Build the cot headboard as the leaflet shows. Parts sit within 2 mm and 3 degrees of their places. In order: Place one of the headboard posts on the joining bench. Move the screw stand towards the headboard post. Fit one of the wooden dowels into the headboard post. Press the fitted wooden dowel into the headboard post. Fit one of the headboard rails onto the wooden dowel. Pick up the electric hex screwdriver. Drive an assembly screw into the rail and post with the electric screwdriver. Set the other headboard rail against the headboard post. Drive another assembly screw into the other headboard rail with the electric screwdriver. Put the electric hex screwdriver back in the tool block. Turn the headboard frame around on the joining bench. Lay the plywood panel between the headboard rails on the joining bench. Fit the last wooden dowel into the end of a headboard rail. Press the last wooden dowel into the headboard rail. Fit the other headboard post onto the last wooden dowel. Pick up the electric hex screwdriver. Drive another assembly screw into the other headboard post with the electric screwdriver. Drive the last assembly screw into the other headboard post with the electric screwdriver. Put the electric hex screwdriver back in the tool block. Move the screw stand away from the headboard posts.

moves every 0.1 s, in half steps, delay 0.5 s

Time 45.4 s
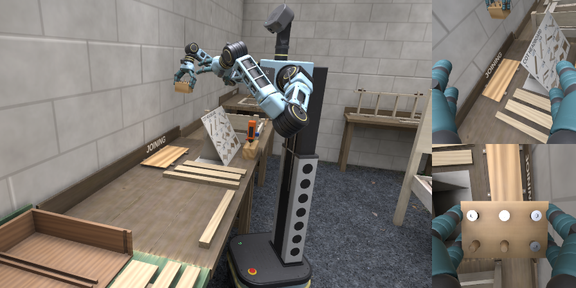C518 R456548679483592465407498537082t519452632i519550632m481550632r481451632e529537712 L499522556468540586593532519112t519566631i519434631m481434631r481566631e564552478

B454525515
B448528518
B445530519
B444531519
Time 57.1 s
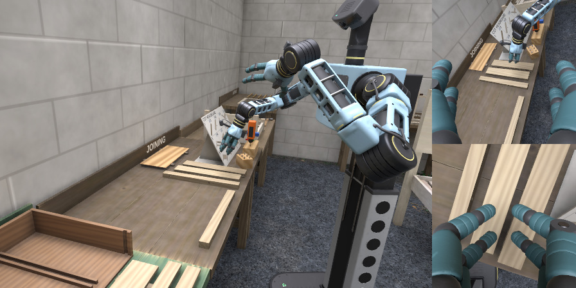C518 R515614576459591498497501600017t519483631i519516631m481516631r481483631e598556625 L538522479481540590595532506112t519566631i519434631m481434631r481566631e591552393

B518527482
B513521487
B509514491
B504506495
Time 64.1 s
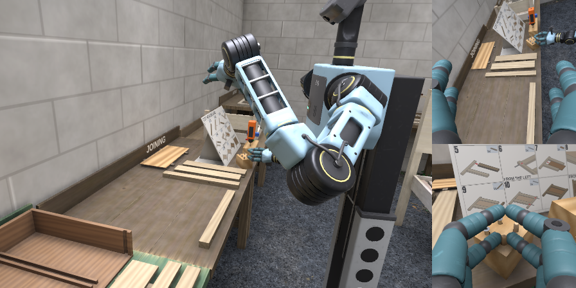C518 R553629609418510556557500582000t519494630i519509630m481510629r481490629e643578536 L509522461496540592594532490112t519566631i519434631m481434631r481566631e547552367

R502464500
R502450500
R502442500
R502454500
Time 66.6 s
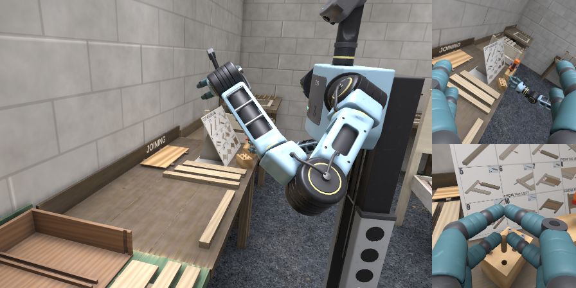C518 R553618609418510556557500582000t519494630i519507630m481510628r481490628e647574534 L503523472499509600586449506112t519566631i519434631m481434631r481566631e548560372

L437588528580502310500e549560548
L443606526588504309500e555556549
L449624525596504308500e561554550
L460640521604502311500e565548552
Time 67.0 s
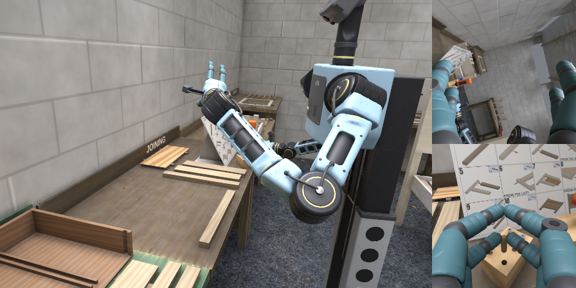C518 R553618609418511556557500582000t519494630i519507630m481510628r481490628e647574534 L494527478487483598513402485112t519566631i519434631m481434631r481566631e551570378

L472654520611500316500
L490666519616494323500e572538553
L509676519617488329500e571532551
L529678518618480339500e571526549
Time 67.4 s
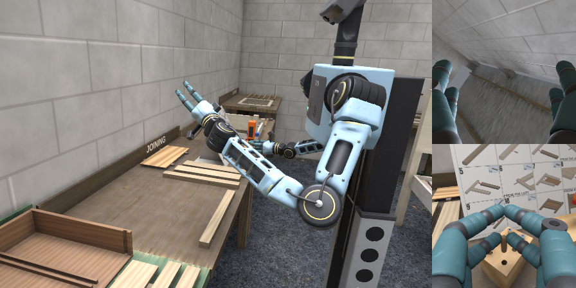C518 R553618609418511556557500582000t519494630i519507630m481510628r481490628e648574534 L482544483456468584421468447112t519566631i519434631m481434631r481566631e561582388

L547676520619472349500e569520547
L563670520615462360500e569516547
L577660520610456371500e567510548
L589650519601450382500e565506546
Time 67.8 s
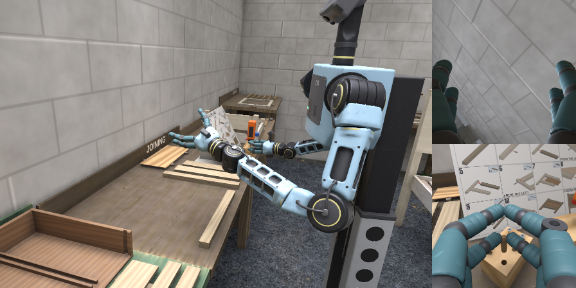C518 R553618609418511556557500582000t519494630i519507630m481510628r481490628e647574534 L478566486430478568438566457112t519566631i519434631m481434631r481566631e570588395

L595636518593446395500e560502545
L599620517583444406500e556500541
L599602515574444416500e551498538
L597586516563446427500e547496534
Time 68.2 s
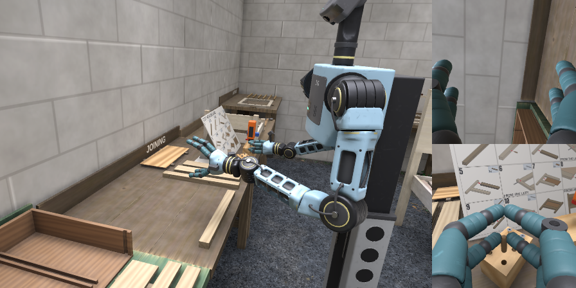C518 R553618609418510556557500582000t519494630i519507630m481510628r481490628e647574534 L485595489414507550516598514112t519566631i519434631m481434631r481566631e582592404

L590572512552448437500e540494531
L580558510544454448500e534494528
L568544509535460457500e527494523
L553534505526468466500e520494517
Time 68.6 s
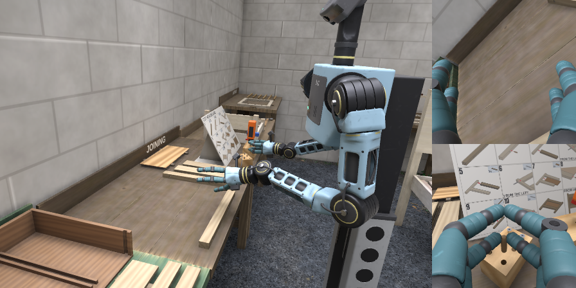C518 R553618609418510556557500582000t519494630i519507630m481510628r481490628e647574534 L500617492414537535551554567112t519566631i519434631m481434631r481566631e592592411

L539522505517478478500e514496512
L522514501508488487500
L510506501505494493500
hold
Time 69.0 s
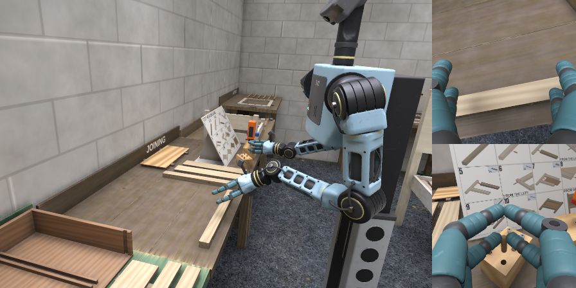C518 R553618610418510556557500582000t519494630i519507630m481510628r481490628e647574534 L515630494423558525538511592112t519566631i519434631m481434631r481566631e600591416

hold
hold
hold
hold
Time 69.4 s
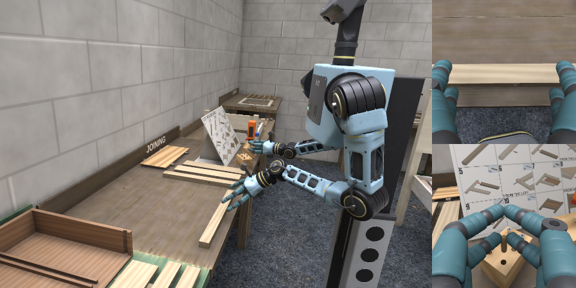C518 R553618610418510556557500582000t519494630i519507630m481510628r481490628e647574534 L521633494426564523530500595112t519566631i519434631m481434631r481566631e602591418

hold
L499498496
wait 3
R463482479476498505500 Lt500495500i500505500m500505500r500495500
R428466459453496508500 Lt500488500i500512500m500512500r500488500
R400454443435494511500 Lt500488500i500512500m500512500r500488500
R388450434427492512500 Lt500489500i500511500m500511500r500489500
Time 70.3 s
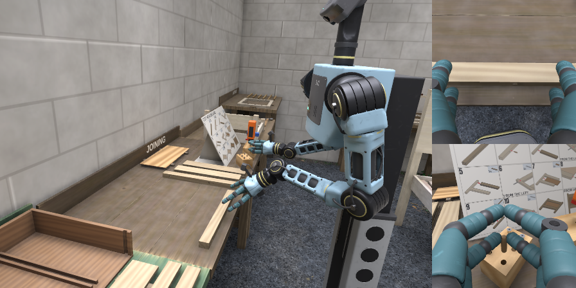C518 R553618610418510556557500582000t519494630i519507630m481510628r481490628e647574534 L521633494427564523529500596112t519566631i519434631m481434631r481566631e602591418

R381454427427488512500 Lt500489500i500511500m500511500r500489500
R379464421429482509500 Lt500490500i500511500m500511500r500489500
R378478417434474507500 Lt500489501i500517501m500517501r500483501
R378490413440466504500e449518602 Lt500497500i500503500m500503500r500497500
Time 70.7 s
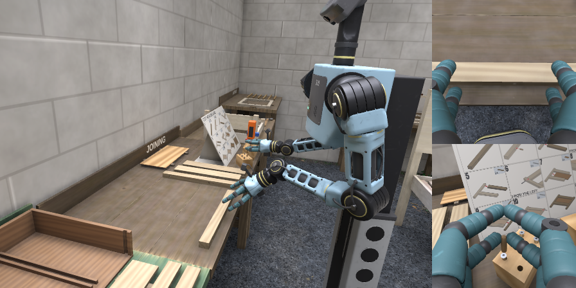C518 R546615606417516554556514582000t519494630i519507630m481510628r481490628e647574535 L521633494427564523529500596101t519558631i519441631m481441631r481559631e602591418

R379500411448460501500 Lt500491499i500513499m500513499r500487499
R381506407453456498500 Lt500501499i500498499m500497499r500502499
R387510404463452493500
R390510399472450488500
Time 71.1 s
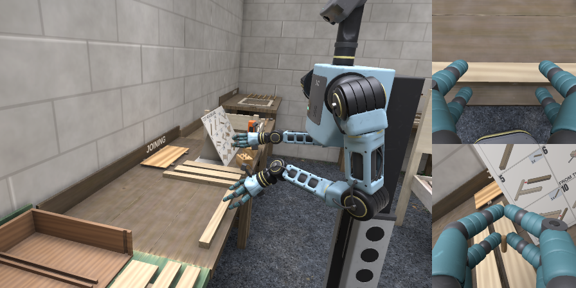C518 R527609595413530539549549572000t519494630i519507630m481510628r481490628e643578538 L521633494427564523529500596076t519545631i519454631m481454631r481546631e602591418

R395508395482446482500 Lm500497500
R403508390489444477500 Li500498500r500502500
R410510385500444470500
R420510379509446462500
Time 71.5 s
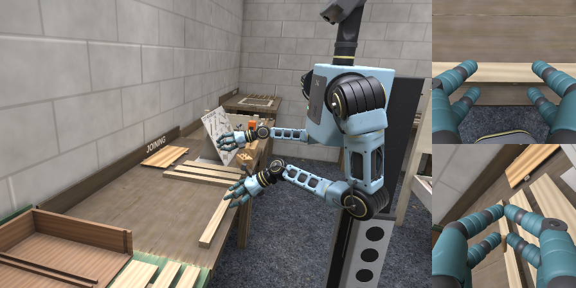C518 R507609579407536509534570563000t519494630i519507630m481510628r481490628e634581554 L521633494427564523529500596062t519540631i519462631m481461631r481538631e602591418

R433512374518448455500
R447512372525452448500
R463516374533458443500
R478520378537464441500 L502500498
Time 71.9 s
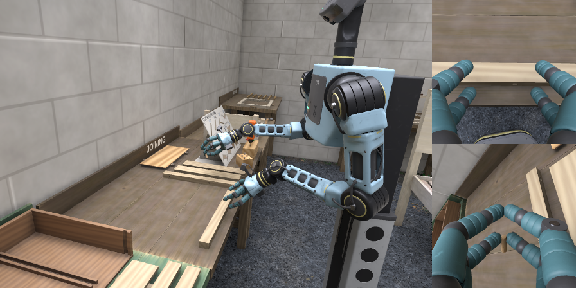C518 R490611561413544478522574563000t519494630i519507630m481510628r481490628e616580571 L520633494427564523529500596069t519543631i519458631m481457631r481542631e602591418

R493532384540472438500
R507546388542478438500e365476425
R519566397544486438500
R530584403544492438500
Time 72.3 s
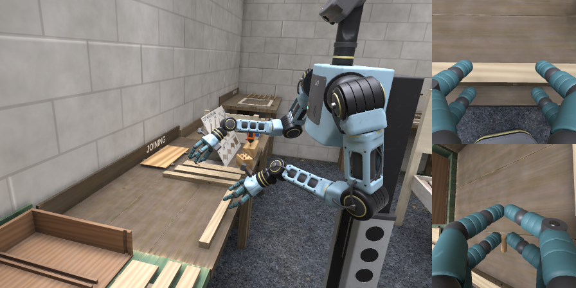C518 R479614540436566461520563575000t519494630i519507630m481510628r481490628e593580574 L520633494427564523529500596069t519543631i519457631m481457631r481543631e602591418

R534598409545496440500
R537598414541498446500
R530570440531498462500
hold
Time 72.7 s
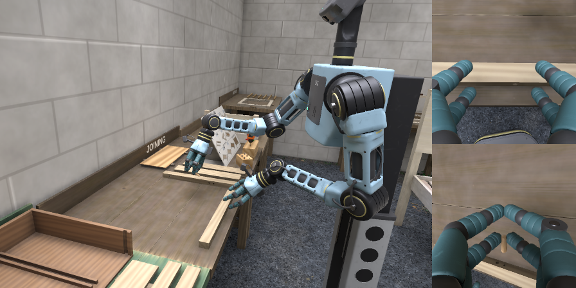C518 R479621521469590470524538589000t519494630i519507630m481510628r481490628e570578565 L520633494427564523529500596069t519543631i519457631m481457631r481543631e602591418

hold
hold
hold
hold
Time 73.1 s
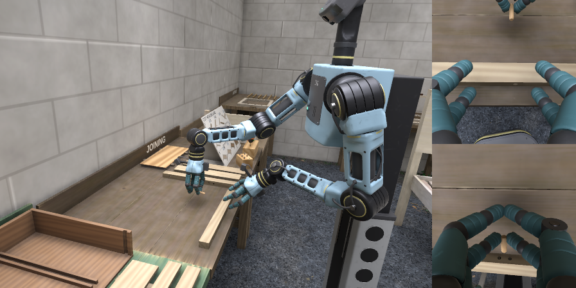C518 R484637507501600492529507595000t519494630i519507630m481510628r481490628e554574546 L520633494427564523529500596069t519543631i519457631m481457631r481543631e603591418

hold
hold
hold
L504498499
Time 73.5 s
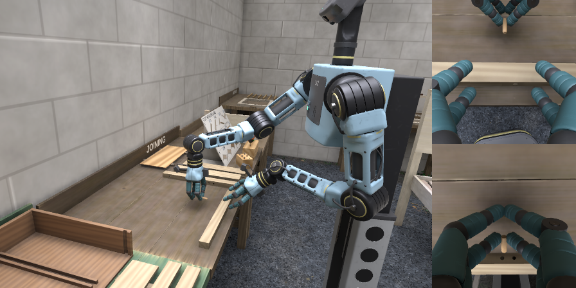C518 R486640505507600498529500596000t519494630i519507630m481510628r481490628e550571538 L520633494427564523529500596069t519543631i519457631m481457631r481543631e603591418

hold
hold
L502500500
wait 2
R517512492 L492522499
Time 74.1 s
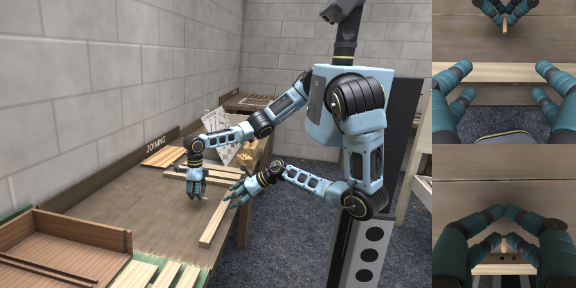C518 R486640505507600498529500596000t519494630i519507630m481510628r481490628e550571538 L521633494427564523529500596069t519543631i519457631m481457631r481543631e603591418

R534522485 L484544498
R546530482500500502500 L484550498
R548528482 L490542499
R546520482 L496526501
R540512485
R529506490
hold
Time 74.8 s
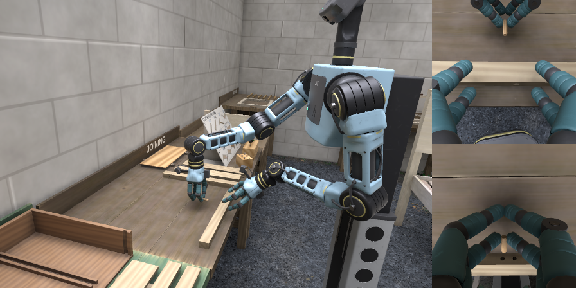C518 R488641504507600498529500596000t519494630i519507630m481510628r481490628e551573539 L519636494427564523529500596069t519543631i519457631m481457631r481543631e602591418

L502500498
hold
hold
hold
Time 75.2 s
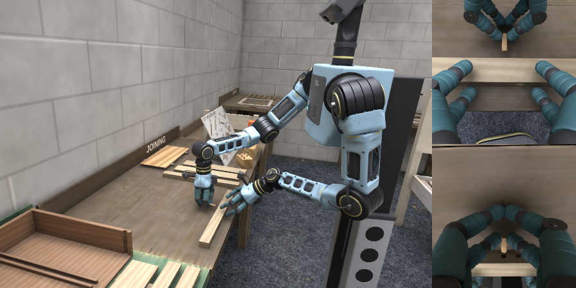C518 R495645501506600498529500596000t519494630i519507630m481510628r481490628e557577540 L518642494427564523529500596069t519543631i519457631m481457631r481543631e600591419

R504500499
R504500497
R506500497
R506500497
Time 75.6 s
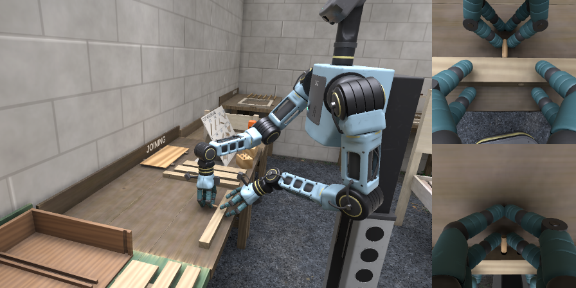C518 R497646501506600498529500596000t519494630i519507630m481510628r481490628e558578541 L518642494427564523529500596069t519543631i519457631m481457631r481543631e600591419

R508500499
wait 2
R504498497
hold
R504498497
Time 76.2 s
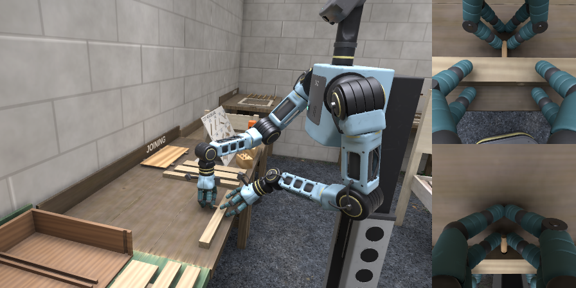C518 R497646500506600498529500596000t519494630i519507630m481510628r481490628e558578541 L518642494427564523529500596069t519543631i519457631m481457631r481543631e600591419

R504498499 L500498500
R506498499 L496498503
R508500499 L494498503
R510500497 L494500503
L494500501
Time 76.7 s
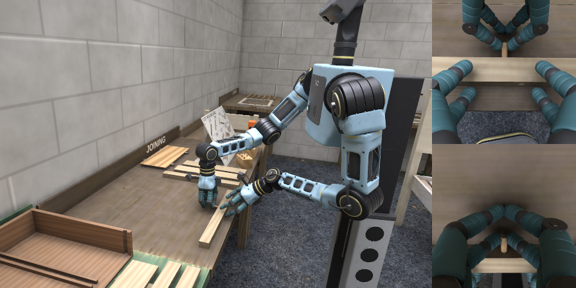C518 R498646500506600498529500596000t519494630i519507630m481510628r481490628e559579541 L518642494427564523529500596069t519543631i519457631m481457631r481543631e600591419

hold
hold
hold
Rt500501500i500498499m500496498r500504498
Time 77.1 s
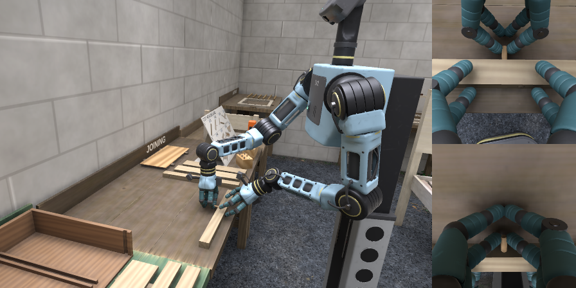C518 R499646500506600498529500596000t519494630i519507630m481510628r481490628e559579541 L517642494427564523529500596069t519543631i519457631m481457631r481543631e600591420

Ri500499500m500499500r500501500
Rt500499500i500501500m500501500r500499500
Rt500497500i500503500m500503500r500497500
Rt500495500i500504500m500504500r500496500
R502500500t500496500
Rt500494500i500505500m500503501r500498501
Rt500496500m500499501r500502501
R500498500i500504500
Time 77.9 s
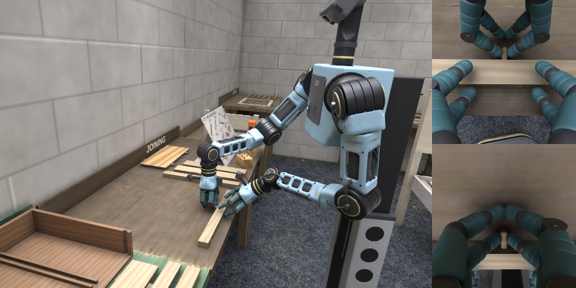C518 R499646500507600498529500596000t519493630i519508631m481510628r481489628e560579541 L516642494427564523529500596069t519543631i519457631m481457631r481543631e599591420

R487498506
R473498508
R466498498501500506500r500499500
R468496488503500510500e478484485 L500498500
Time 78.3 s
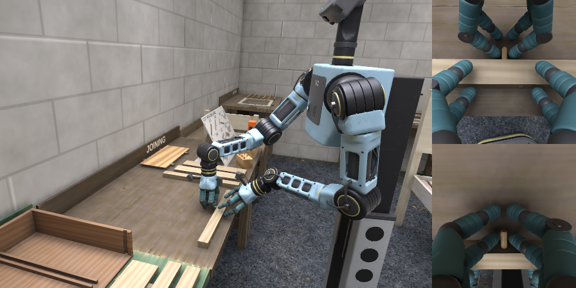C518 R499646500506600498529500596007t519488630i519511630m481514628r481486629e560579541 L516642494427564523529500596069t519543631i519457631m481457631r481543631e599591420

R481494480504500512500t500499501m500502501r500498501 L500498500
R495494480503500510500m500503501r500498501 L498498500
R506496485i500501500r500498501
R513498490501500504500i500501501m500502501r500498501 L496498501
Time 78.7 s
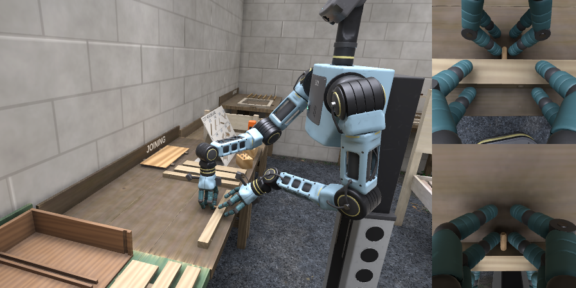C518 R497646500507600498529500596013t519486630i519515630m481512629r481488630e558579541 L516642494427564523529500596069t519543631i519457631m481457631r481543631e599591420

R513498492m500502501 L496498503
R515500494 L494498503
R517500494
R520500495 L492498501
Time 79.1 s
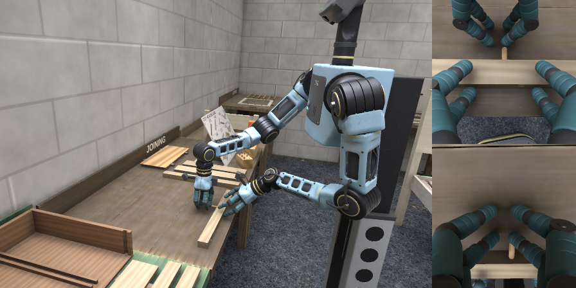C518 R493645498502600499529500596014t519485631i519515630m481513630r481486630e556577539 L516642494427564523529500596069t519543631i519457631m481457631r481543631e599591420

R522500495 L490498501
R521502493 L488498504
R523502493 L486498504
R525502491 L484498504
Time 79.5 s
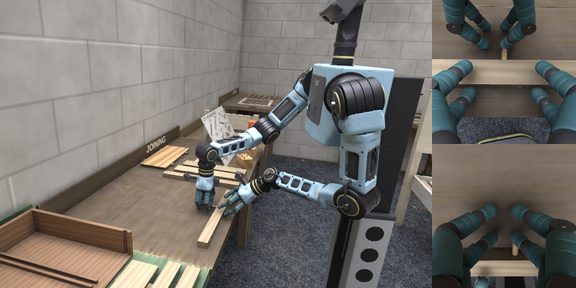C518 R495645497500600500529500596016t519484631i519516631m481516631r481485631e558578540 L516642495427565523529500596069t519543631i519457631m481457631r481543631e599591420

R527502490 L482498504
R527502490 L480498505r500500501
hold
Lm500501501
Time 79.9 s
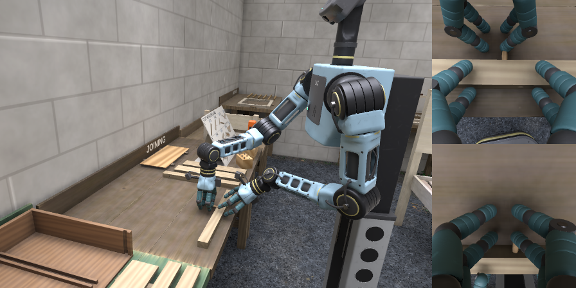C518 R496645497499600500529501596016t519484631i519516631m481516631r481485631e558579540 L516642495428565522529500596069t519543631i519457631m481457631r481543631e599591420

Rm500500501
hold
hold
R513506494 L484498502r500500502
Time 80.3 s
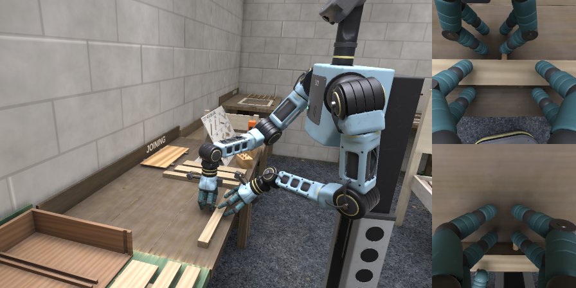C518 R497645496498600500528500596016t519484631i519516631m481516631r481485631e559579541 L516642495428566522529500596069t519543631i519457631m481457631r481543630e598591421

R506506497 L490498501
R498504500 L496498499e494502497
R488502504m500499500 L500498498m500501501
R479498507m500499499
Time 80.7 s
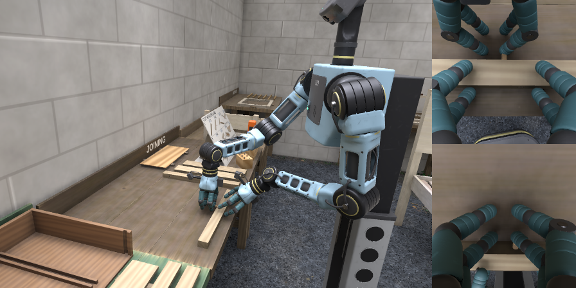C518 R497644496498600500528500596016t519484631i519516631m481516631r481485631e560579541 L516642495429566522530500596069t519543631i519457631m481457631r481543630e598591421

R469494508
R475494507 Lr500500499
Rm500501500 L504500499
Lm500499499
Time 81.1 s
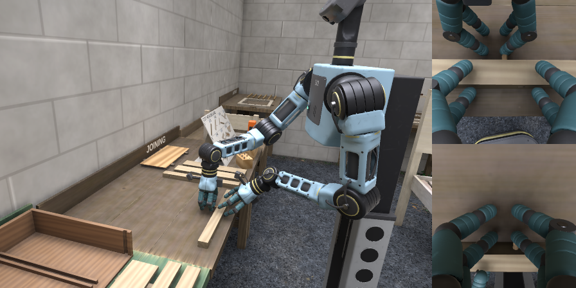C518 R497645496499600500528500596016t519484631i519516631m481516632r481485631e559579540 L516642495428566523530499596069t519543631i519457631m481457631r481543632e598591420

hold
hold
hold
R503460504 L505462493498504500500t500501500
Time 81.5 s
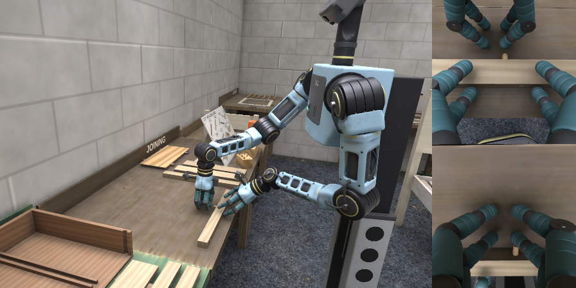C518 R493645497500600500529500596016t519484631i519516631m481515631r481485631e556577539 L516642495427564523529500596069t519543631i519457631m481458632r481543632e598592420

R504420512 L504426485494510499500
R506394533e499492551 L479404477484528498500e472504455
R510392559e503490566 L449400468475546495500e424508443
R511398583e508488576 L421402464469560494500e383508437
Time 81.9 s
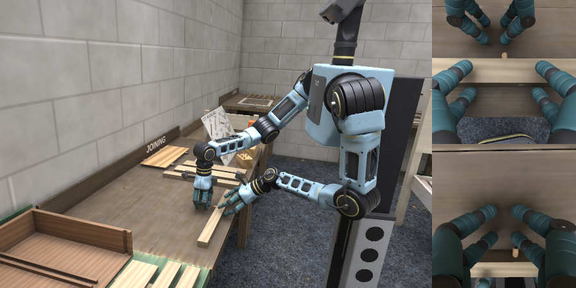C518 R492645498500600500529500596016t519484631i519516631m481516631r481485631e556577538 L516642495427564523529500596069t519543631i519457631m481457631r481543631e598592420

R512402595e512486577 L408404464467568494500e359498440
R513404601e514482577 L405404464465572495500e346484448
R515408599 L404404462465572495500e339468457
R514434573 L404402462463572493500
